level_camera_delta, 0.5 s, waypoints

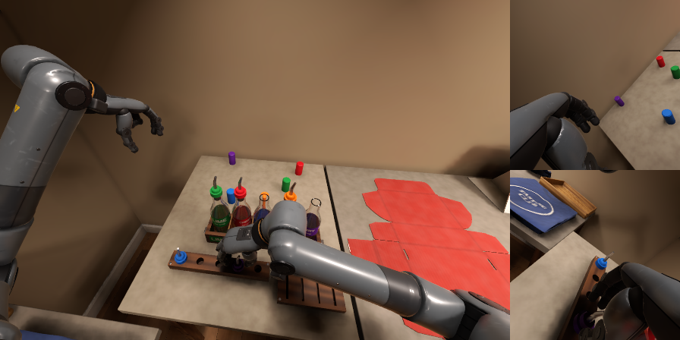R -48 534 239, -5 100 0, -98 -5 20, 38, tips 17 20 123, 26 74 124, 6 74 125, -13 40 67. L -290 281 448, 2 100 6, -37 7 -93, 64, tips 16 -6 123, 27 -87 125, 6 -87 125, -13 -40 66. Base. Head 8 41. Camera 600, 0 66 75, 100 0 0

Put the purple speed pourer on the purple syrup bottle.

R500524500500500500499t500500500i500500500m500501499r500501499 L500500500500499500501t500500500i500500500m500500500r500500500 B500500500 E501500
